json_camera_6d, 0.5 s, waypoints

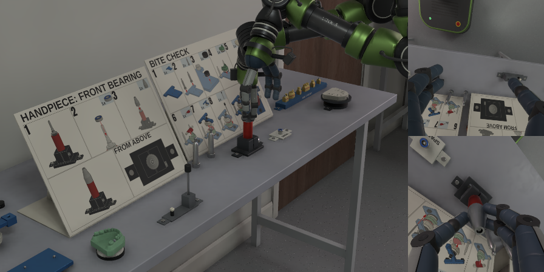R 120 -61 1861, 2 94 34, 14 34 -93, 16, tips 0 -18 144, 12 18 146, -12 14 145. L 131 -84 1567, 2 91 41, -59 34 -74, 97, tips 0 58 146, 12 -56 147, -12 -56 147. Base. Camera 817, -1 -91 -41
{"right": {"position": [0.120, -0.061, 1.861], "rotation": [0.990, -0.069, 0.122, 0.138, 0.335, -0.932], "gripper": 0.016, "thumb": [0.000, -0.018, 0.144], "index": [0.012, 0.018, 0.146], "middle": [-0.012, 0.014, 0.145]}, "left": {"position": [0.131, -0.084, 1.567], "rotation": [0.811, 0.228, -0.539, -0.585, 0.342, -0.735], "gripper": 0.097, "thumb": [0.000, 0.058, 0.146], "index": [0.012, -0.056, 0.147], "middle": [-0.012, -0.056, 0.147]}, "base": [0.000, 0.000, 0.000]}

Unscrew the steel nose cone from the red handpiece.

{"right": {"position": [0.121, -0.061, 1.860], "rotation": [0.412, -0.376, 0.830, 0.908, 0.096, -0.407], "gripper": 0.002, "thumb": [0.000, -0.016, 0.144], "index": [0.012, 0.017, 0.146], "middle": [-0.012, 0.013, 0.145]}, "left": {"position": [0.131, -0.084, 1.566], "rotation": [0.811, 0.230, -0.539, -0.585, 0.341, -0.735], "gripper": 0.057, "thumb": [0.000, 0.037, 0.146], "index": [0.012, -0.035, 0.147], "middle": [-0.012, -0.035, 0.147]}, "base": [0.000, 0.000, 0.000]}
